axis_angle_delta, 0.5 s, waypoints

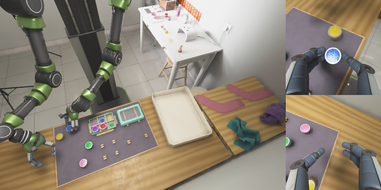R 564 -439 939, 58 1 -82, 31 -93 20, 45, tips 0 -31 145, 12 30 146, -12 31 146. L 395 -326 845, 33 -53 -78, -92 -37 -14, 39, tips 0 29 146, 12 -28 146, -12 -28 147. Base. Camera 894 -72 1751, -48 27 -84, 45 89 3

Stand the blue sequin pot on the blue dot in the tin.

right position: 0.0 -0.1 -0.1; thumb: 0.0 0.0 0.0; index: 0.0 -0.1 0.0; middle: 0.0 0.1 0.0
left position: 0.3 2.0 4.2; rotation: 0.51 -0.86 -0.02 0.5; gripper: 1.9; thumb: 0.0 -0.8 -0.3; index: 0.0 0.5 -0.1; middle: 0.0 0.7 -0.2
base: 0.0 0.0 0.0
